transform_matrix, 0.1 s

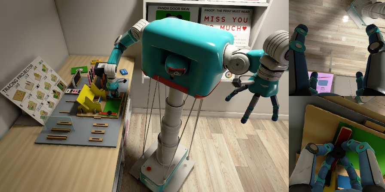R 181 -391 56, -1 1 -100, 98 18 -1, 21, tips 0 -17 123, 21 0 122, 0 18 122, -15 0 122. L 264 390 464, 0 0 -100, 0 -100 0, 126, tips 0 73 123, 73 0 123, 0 -73 123, -73 0 123. Base. Camera 829 377 862, -61 -47 -63, -62 78 2
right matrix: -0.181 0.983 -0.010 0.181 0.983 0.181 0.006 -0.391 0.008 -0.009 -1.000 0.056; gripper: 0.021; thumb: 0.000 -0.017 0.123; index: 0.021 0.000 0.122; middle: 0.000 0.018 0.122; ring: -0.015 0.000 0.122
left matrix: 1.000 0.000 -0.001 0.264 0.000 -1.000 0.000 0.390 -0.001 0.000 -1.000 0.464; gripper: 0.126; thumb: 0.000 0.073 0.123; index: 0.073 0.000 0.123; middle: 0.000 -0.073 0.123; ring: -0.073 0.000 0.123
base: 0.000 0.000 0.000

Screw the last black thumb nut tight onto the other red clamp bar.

right matrix: 0.302 0.953 -0.002 0.182 0.953 -0.302 0.002 -0.391 0.002 -0.002 -1.000 0.057; gripper: 0.006; thumb: 0.000 -0.001 0.114; index: -0.001 0.000 0.112; middle: 0.000 -0.001 0.111; ring: 0.005 0.000 0.110
left matrix: 1.000 0.001 0.000 0.265 0.001 -1.000 0.000 0.390 0.000 0.000 -1.000 0.464
